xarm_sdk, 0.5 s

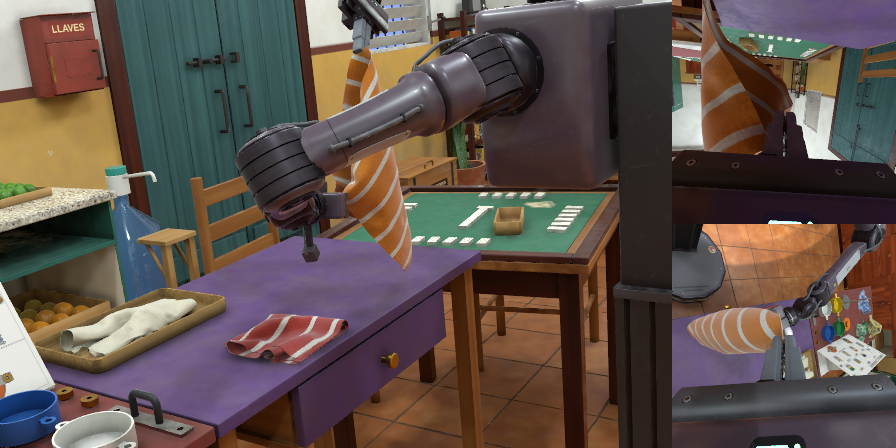R 478 -84 1296, -25 64 -73, 9 77 64, 2. L 504 16 1005, 28 -93 -23, 96 28 1, 2. Base. Camera -427 1213 1341, 60 -77 -24, -80 -59 -11
right.set_servo_cartesian([477.6, -84.1, 1295.8, 138.9, -14.6, -174.6])
right.set_gripper_position(15)
left.set_servo_cartesian([504.2, 16.2, 1005.2, 176.4, 76.8, 102.8])
left.set_gripper_position(15)
base.move(0.0, 0.0, 0.0)

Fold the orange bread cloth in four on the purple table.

right.set_servo_cartesian([469.9, -110.2, 1293.4, 149.1, -1.0, -169.6])
right.set_gripper_position(0)
left.set_servo_cartesian([488.6, 67.5, 1042.4, 178.2, 59.5, 99.4])
left.set_gripper_position(4)
